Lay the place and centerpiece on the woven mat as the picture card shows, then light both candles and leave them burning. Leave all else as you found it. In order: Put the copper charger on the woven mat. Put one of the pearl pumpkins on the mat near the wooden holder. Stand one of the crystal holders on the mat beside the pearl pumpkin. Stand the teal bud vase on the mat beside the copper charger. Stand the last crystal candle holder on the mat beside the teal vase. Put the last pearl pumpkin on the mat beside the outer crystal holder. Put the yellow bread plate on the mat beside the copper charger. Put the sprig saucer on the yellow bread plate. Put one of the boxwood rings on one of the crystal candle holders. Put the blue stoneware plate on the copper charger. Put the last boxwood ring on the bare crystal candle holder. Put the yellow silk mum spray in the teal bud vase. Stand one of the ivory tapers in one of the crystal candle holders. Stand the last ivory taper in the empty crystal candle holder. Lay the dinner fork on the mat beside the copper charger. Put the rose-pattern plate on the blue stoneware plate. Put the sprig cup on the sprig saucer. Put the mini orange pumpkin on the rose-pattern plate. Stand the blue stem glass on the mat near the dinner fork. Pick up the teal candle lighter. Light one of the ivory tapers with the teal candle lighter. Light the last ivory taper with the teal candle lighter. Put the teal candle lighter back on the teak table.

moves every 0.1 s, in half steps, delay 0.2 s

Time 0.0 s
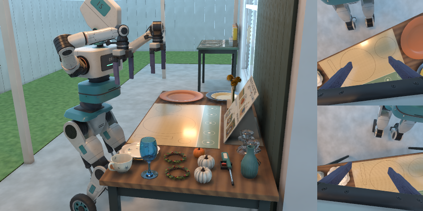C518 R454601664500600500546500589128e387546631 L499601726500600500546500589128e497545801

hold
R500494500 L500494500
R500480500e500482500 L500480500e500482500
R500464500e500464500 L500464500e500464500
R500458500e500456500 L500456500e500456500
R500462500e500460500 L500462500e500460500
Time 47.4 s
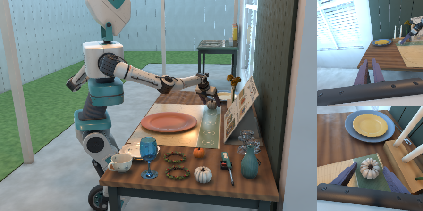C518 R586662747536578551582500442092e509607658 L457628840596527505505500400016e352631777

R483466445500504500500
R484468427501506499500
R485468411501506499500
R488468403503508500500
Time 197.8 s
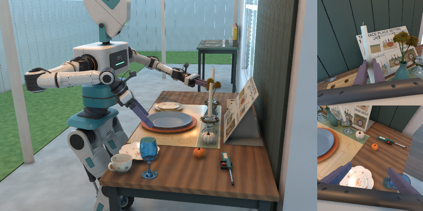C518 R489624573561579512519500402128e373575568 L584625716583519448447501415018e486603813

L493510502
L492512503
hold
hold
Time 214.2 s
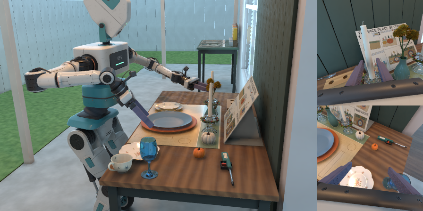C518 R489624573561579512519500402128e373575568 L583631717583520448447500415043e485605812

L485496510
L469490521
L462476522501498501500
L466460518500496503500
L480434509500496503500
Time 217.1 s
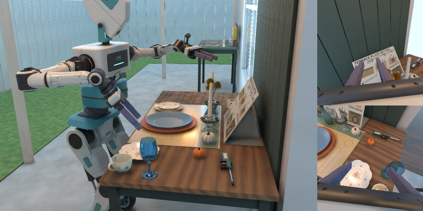C518 R474624565561579505508500400128e359575573 L582580700573523435433499425043e499584808

R497500500 L499500499500502500500 B500500442
B500500437
B500500432
B500500428
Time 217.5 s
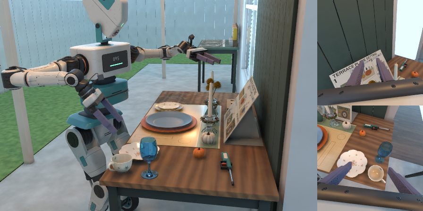C518 R449624556561579494490500400128e337575584 L579580670560523423421499439043e516584791

L500500497 B500500425
B500500422
L500500500 B500500419
B500500418
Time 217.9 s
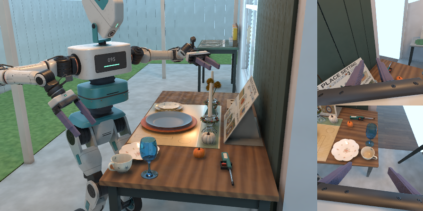C518 R415624551558579480468500405128e312575604 L567580632540523411409499458043e534584765

B500500417
B500500417
B500500418
B500500420
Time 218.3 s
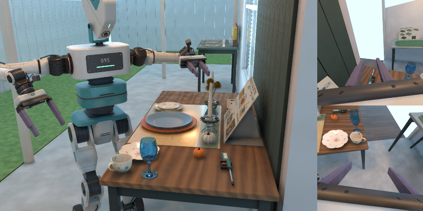C518 R377624555552579466445500417128e291575632 L545580595517523404402499483043e546584732

B500500421
B500500424
B500500427
B500500431
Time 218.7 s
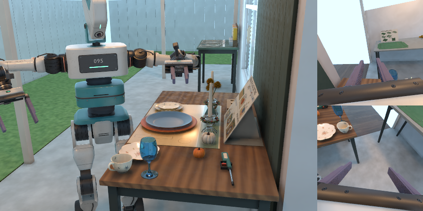C518 R343624567542579455426500432128e278575663 L515580566493523403400499507043e550584698

B500500435
B500500441
L501500501 B500500446
B500500452
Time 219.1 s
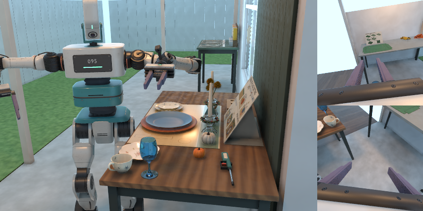C518 R318624583532579447414500448128e273575690 L486580548474523406404499527043e546584671

R501500499 B500500459
B500500466
L503500500 B500500472
B500500479
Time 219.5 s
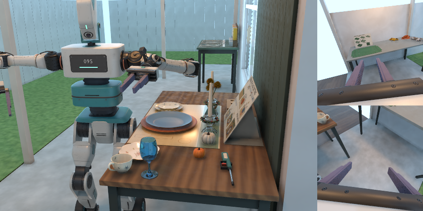C518 R304624596525579444408500460128e273575708 L466580540462523410408499539043e541584653

B500500487
R501500499 L501500501
B495500500
B485500501
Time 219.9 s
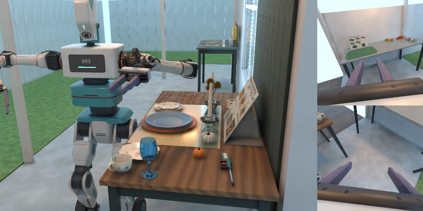C518 R299624601522579443407500464128e273575714 L459580537458523412410499543043e539584648

B473500500
B462500500
B452500500
L501498501500498500500 B445500500
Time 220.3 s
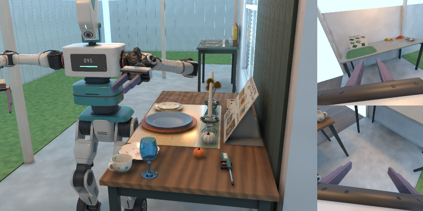C518 R301625611523579443407500464128e275575724 L461581548458523412410499543043e541584659

B439500501
B436500501
B435500501
B436500500
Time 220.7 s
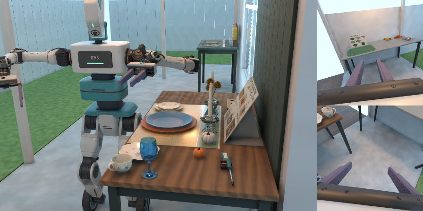C518 R306624637523579443407500463128e280575749 L467580574459523412409499542043e546584684

B439500500
B444500501
B452500501
B461500500
